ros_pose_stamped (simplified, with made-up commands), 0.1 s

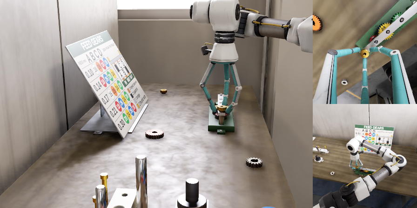R 339 -393 967, 0 0 -100, -88 47 0, 35, tips 0 -24 199, 21 12 199, -20 12 199. Base. Camera 1200 429 1324, -57 -77 -28, -80 60 -1
pose: {position: {x: 0.3394, y: -0.3930, z: 0.9672}, orientation: {x: -0.513, y: 0.858, z: 0.000, w: 0.001}}
gripper: {position: 0.0346}
thumb: {thumb_x: 0.0000, thumb_y: -0.0237, thumb_z: 0.1990}
index: {index_x: 0.0206, index_y: 0.0121, index_z: 0.1990}
middle: {middle_x: -0.0203, middle_y: 0.0116, middle_z: 0.1995}
base: {forward: 0.0000, left: 0.0000, turn_left: 0.000}

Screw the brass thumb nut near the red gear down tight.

pose: {position: {x: 0.3395, y: -0.3930, z: 0.9669}, orientation: {x: -0.513, y: 0.858, z: 0.000, w: 0.001}}
gripper: {position: 0.0276}
thumb: {thumb_x: 0.0000, thumb_y: -0.0198, thumb_z: 0.1990}
index: {index_x: 0.0181, index_y: 0.0104, index_z: 0.1991}
middle: {middle_x: -0.0172, middle_y: 0.0096, middle_z: 0.1995}
